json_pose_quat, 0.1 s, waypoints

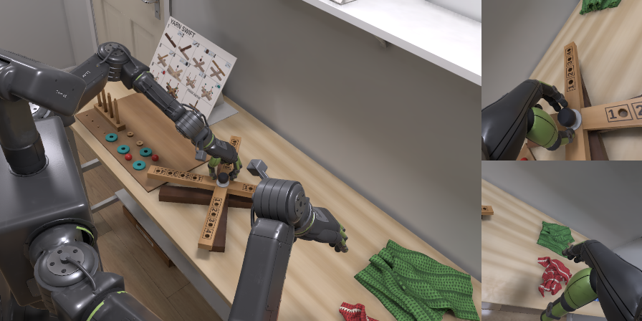R 458 -316 366, 0 0 -100, 100 0 0, 96, tips 15 -12 123, 21 106 124, 4 106 125, -13 107 122, -28 104 102. L 515 144 116, 0 1 -100, -96 27 0, 39, tips 15 -20 124, 24 -73 126, 6 -73 126, -10 -40 66, -22 -40 59. Base. Camera 74 -659 1023, 39 63 -67, 89 -45 9
{"right": {"position": [0.458, -0.316, 0.366], "rotation": [0.001, -0.707, -0.707, 0.000], "gripper": 0.096, "thumb": [0.015, -0.012, 0.123], "index": [0.021, 0.106, 0.124], "middle": [0.004, 0.106, 0.125], "ring": [-0.013, 0.107, 0.122], "little": [-0.028, 0.104, 0.102]}, "left": {"position": [0.515, 0.144, 0.116], "rotation": [0.003, -0.604, 0.797, 0.004], "gripper": 0.039, "thumb": [0.015, -0.020, 0.124], "index": [0.024, -0.073, 0.126], "middle": [0.006, -0.073, 0.126], "ring": [-0.010, -0.040, 0.066], "little": [-0.022, -0.040, 0.059]}, "base": [0.000, 0.000, 0.000]}

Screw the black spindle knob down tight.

{"right": {"position": [0.459, -0.316, 0.366]}, "left": {"position": [0.515, 0.143, 0.115], "rotation": [0.001, -0.819, 0.573, 0.003], "gripper": 0.038, "index": [0.024, -0.073, 0.125], "little": [-0.021, -0.040, 0.059]}}
